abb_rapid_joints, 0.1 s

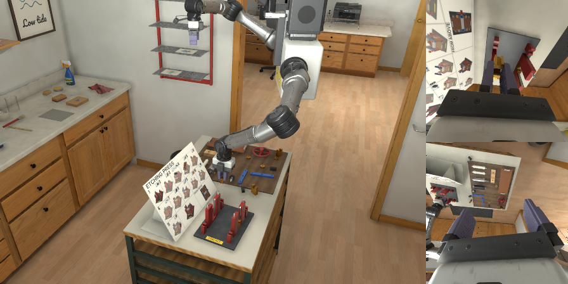R joints 122 21 -99 79 -62 98 -123, 544 -87 699, 0 0 -100, 0 -100 0, 94. L joints 61 77 -101 108 69 -55 -74, 362 453 202, 1 -1 -100, -93 37 -1, 16. Torso joints 749. Base. Camera 345 1841 1195, 4 -86 -50, -100 -5 1
T_ROB_R: MoveAbsJ [121.7,21.4,-99.3,79.2,-61.6,98.1,-122.5], vmax, fine, tool0;
T_ROB_R: g_MoveTo 94.0;
T_ROB_L: MoveAbsJ [61.4,77.3,-101.1,108.2,68.9,-55.2,-73.5], vmax, fine, tool0;
T_ROB_L: g_MoveTo 15.8;
Set_torso [748.6];
Set_base [0.0,0.0,0.0];

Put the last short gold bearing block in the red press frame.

T_ROB_L: MoveAbsJ [61.7,77.5,-99.6,99.1,75.8,-54.1,-84.9], vmax, fine, tool0;
T_ROB_L: g_MoveTo 0.0;
Set_base [0.1,0.1,0.0];
